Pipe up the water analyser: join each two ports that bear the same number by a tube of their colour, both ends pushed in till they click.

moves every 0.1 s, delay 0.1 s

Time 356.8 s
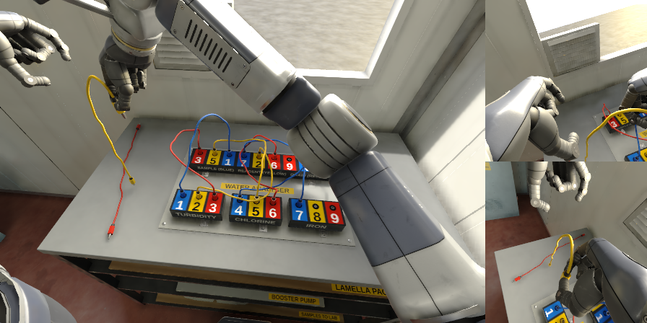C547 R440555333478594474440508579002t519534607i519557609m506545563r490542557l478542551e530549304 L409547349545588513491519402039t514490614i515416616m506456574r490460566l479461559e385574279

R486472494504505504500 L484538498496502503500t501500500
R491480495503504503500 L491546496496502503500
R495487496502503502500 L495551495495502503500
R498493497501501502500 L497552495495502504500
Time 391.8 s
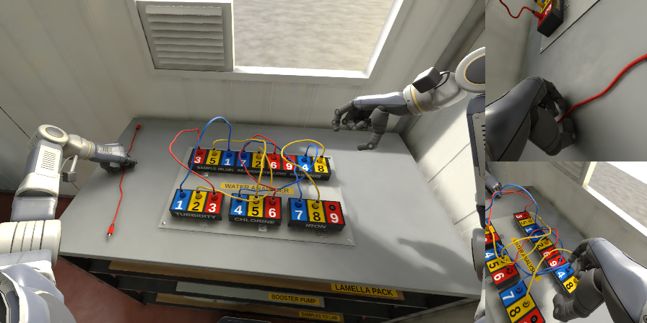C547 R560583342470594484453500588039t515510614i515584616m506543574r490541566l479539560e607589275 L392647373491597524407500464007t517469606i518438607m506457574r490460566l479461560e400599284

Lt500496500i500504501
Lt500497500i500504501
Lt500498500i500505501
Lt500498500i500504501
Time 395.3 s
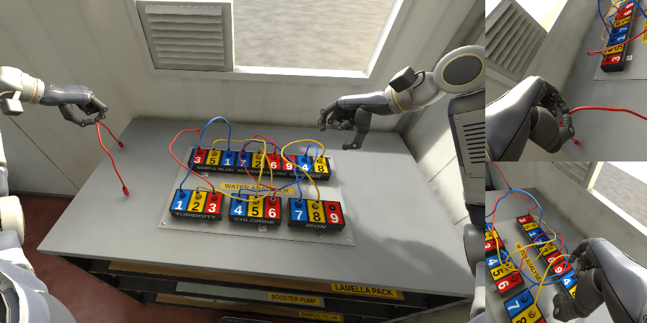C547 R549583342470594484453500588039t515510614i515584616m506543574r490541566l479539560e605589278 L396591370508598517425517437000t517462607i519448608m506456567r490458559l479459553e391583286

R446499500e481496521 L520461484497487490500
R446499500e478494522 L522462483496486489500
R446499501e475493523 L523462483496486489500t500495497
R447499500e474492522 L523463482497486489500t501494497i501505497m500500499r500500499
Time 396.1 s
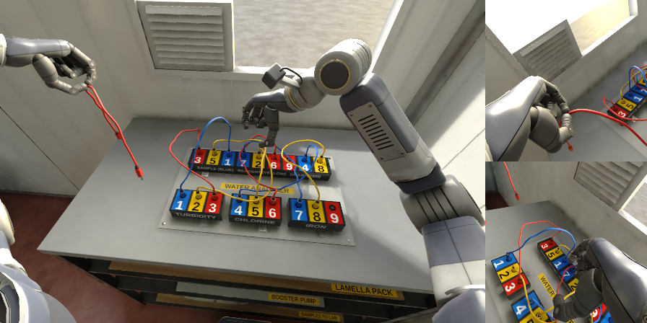C547 R502583344470594484453500588039t515510614i515584616m506543574r490541566l479539560e584582297 L415558357533593515463528411000t518462607i520448608m506456565r490458558l478459552e389581284

R447499500e463488516 L521466483497488490500t501492496i501507496r500499499l500500499
R448498500e463489513 L519469485497489491500
R454499500e465490510 L516475488497491492500
R462499500e470491507 L513480490498493494500
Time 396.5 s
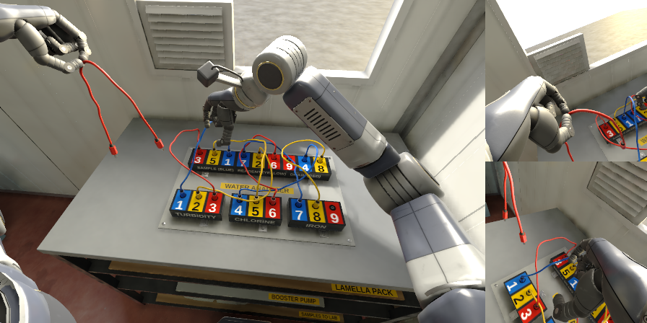C547 R478582344470594484453500588039t515510614i515584616m506543574r490541566l479539560e568577304 L424543350543588518485527405000t517462607i519448608m506455563r490457556l478458551e388575285

R473499500 L510485492499495496500t501493496i501506496
R484499500 L507490494499497497500t501495497i501505497
R493500499 L504495497t501496498i501504498m500501502r500501501l501500501
Lm500501503r500501502l501501502
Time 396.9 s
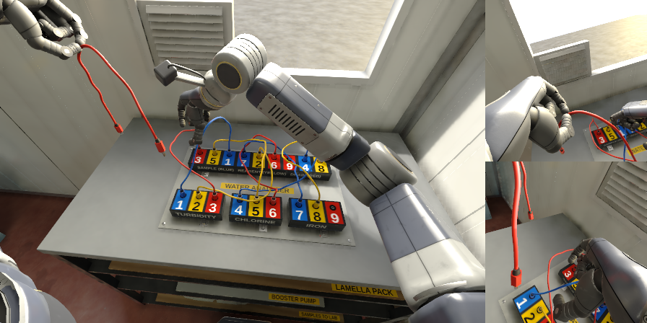C547 R465582345470594484453500588039t515510614i515584616m506543574r490541566l479539560e558573307 L428536347548585520495525403000t517462607i519448608m506455563r490457556l478458551e388571286

L501499499
Lm500500502r500501502l500501502
hold
hold
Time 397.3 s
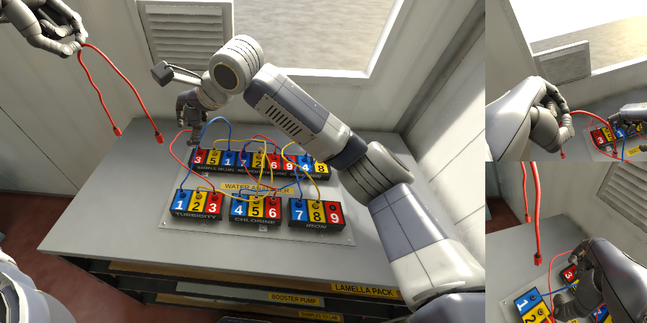C547 R464582345470594484453500588039t515510614i515584616m506543574r490541566l479539560e557574306 L429535347548585520495525403000t517462607i519448609m506456566r490458559l479459553e388571286

hold
R502499498
hold
hold
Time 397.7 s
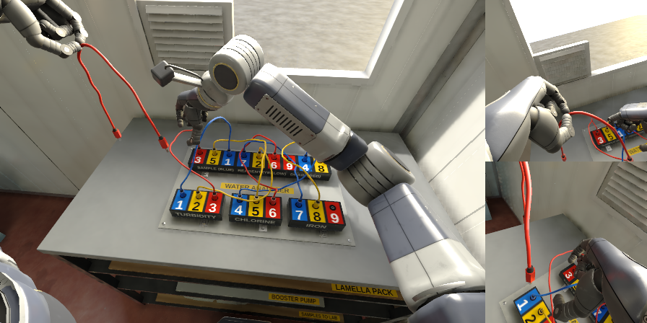C547 R465582345470594484453500588039t515510614i515584616m506543574r490541566l479539560e558574306 L429535347548585520495525403000t517462607i519448609m506456566r490458559l478460554e388571286

hold
hold
hold
hold
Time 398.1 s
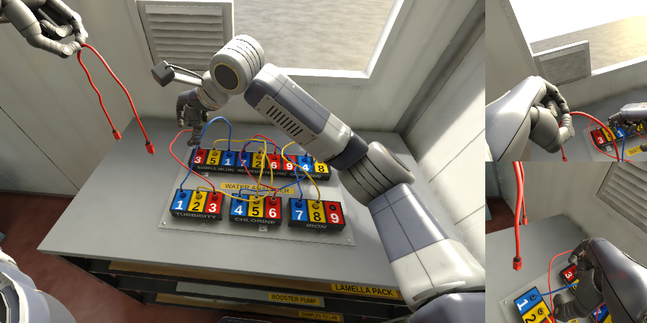C547 R465582345470594484453500588039t515510614i515584616m506543574r490541566l479539560e558574306 L429536347548585520495525403000t517462607i519448609m506456566r490458559l478460554e388571286

hold
hold
hold
hold
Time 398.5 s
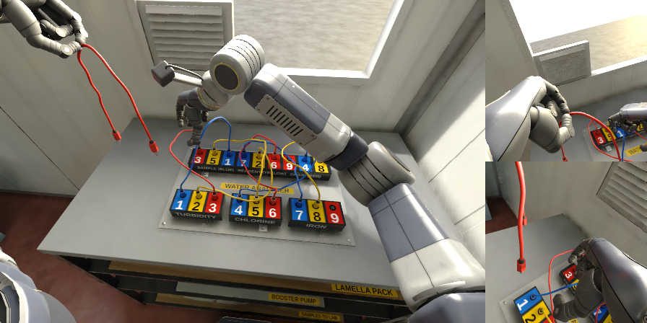C547 R465582345470594484453500588039t515510614i515584616m506543574r490541566l479539560e558574306 L429536347548585520495525403000t517462607i519448609m506456566r490458559l478460554e388571286

hold
hold
hold
hold
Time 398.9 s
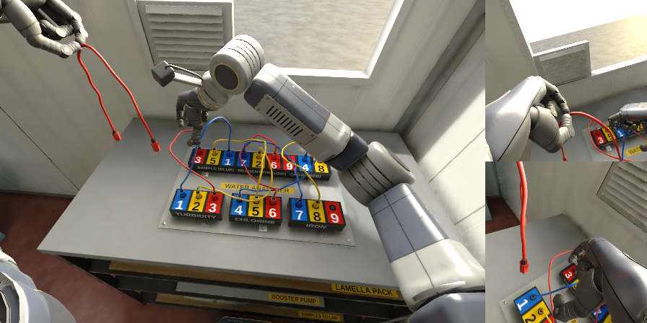C547 R465582345470594484453500588039t515510614i515584616m506543574r490541566l479539560e558574306 L429536347548585520495525403000t517462607i519448609m506456566r490458559l478460554e388571286

hold
hold
hold
hold
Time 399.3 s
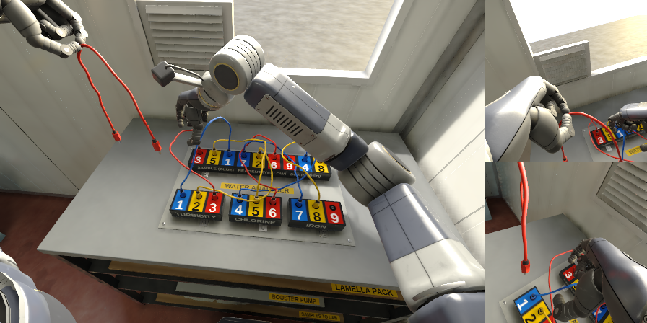C547 R465582345470594484453500588039t515510614i515584616m506543574r490541566l479539560e558574306 L429536347548585520495525403000t517462607i519448609m506456566r490458559l478460554e388571286

hold
hold
hold
R497499497499499499500t501508492i501492492
R493499494498499498500t501506497i501495498
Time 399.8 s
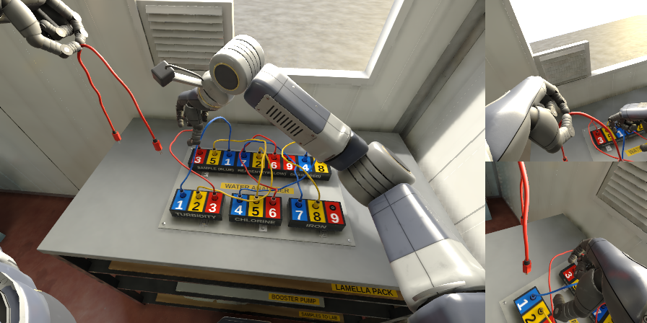C547 R465582345470594484453500588039t515510614i515584616m506543574r490541566l479539560e558574306 L429536347548585520495525403000t517462607i519448609m506456566r490458559l478460554e388571286

R487500490496498498500t500504500i500497500m500500499r500500499l500500499
R483501488495496497500t500502497i500498497m501500500r500499500l501500500
R482501487495496496500t500501496i500498495l501500500
R484501488496497497500r500500501
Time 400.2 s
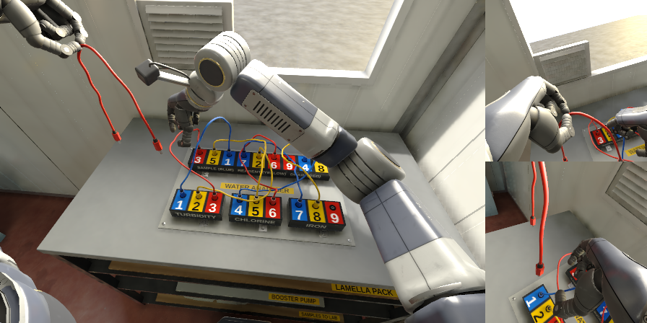C547 R459583341474594478450507586029t516516611i515578612m506543574r490540565l479539559e551571307 L429536347548585520495525403000t517462607i519448609m506456566r490458559l478460554e388571286

R489500491498498498500t501502498i501498498
R494500494t500501499
R498500497t500503499i500496499m500500499r500500499l500500499
Rt500501500i500499500m499500500r499500500l499500500
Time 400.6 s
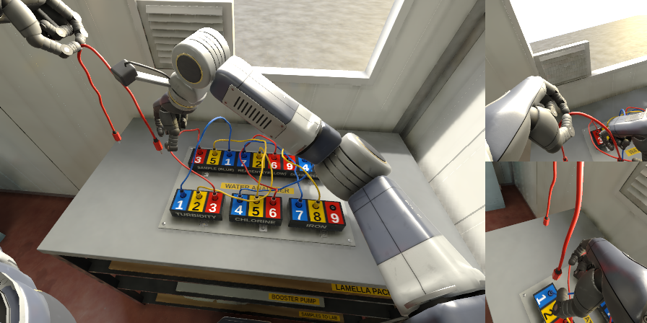C547 R454583337478594473448512585026t516518607i517575607m507543574r490540566l479539560e546569307 L429536347548585520495525403000t517462607i519448609m506456566r490458559l478460554e389571286

Rt500503500i500498500m499500499r500500499l500500499
Rm500500501r500500501l500500501
Ri500497500m500501500r500500501l501500500
R498501497m500500501l500500501
R495502496501500501500t501504500i500496501
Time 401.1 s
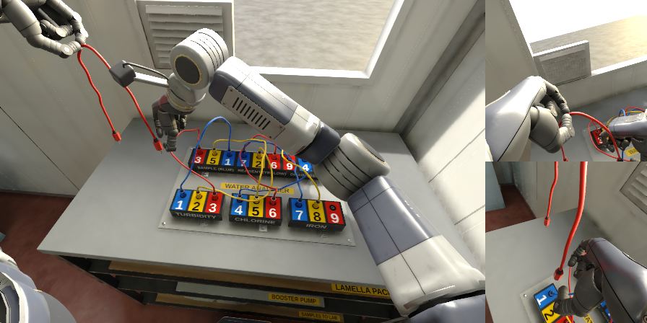C547 R454583337478594473448512585021t516521606i517572607m506543574r490540566l479539560e545569307 L429536347548585520495525403000t517462607i519448609m506456566r490458559l478460554e388571286

R494502495t501504500i500496501
R495502495501499501500t501504500i501495500
R497501497t501503500i501495500
Ri501495500
